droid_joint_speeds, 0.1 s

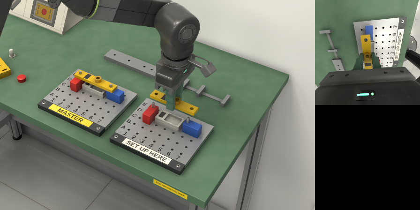R joints 0 47 68 0 64 -116, 649 -64 983, 1 1 -100, -90 -44 -1, 23. Torso joints 500. Base. Camera 96 -817 1836, 41 61 -68, 84 -54 2

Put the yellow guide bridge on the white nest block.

[0.00, -0.01, 0.10, 0.00, -0.09, 0.00, 0.88, 0.000, 0.000, 0.000, 0.00]
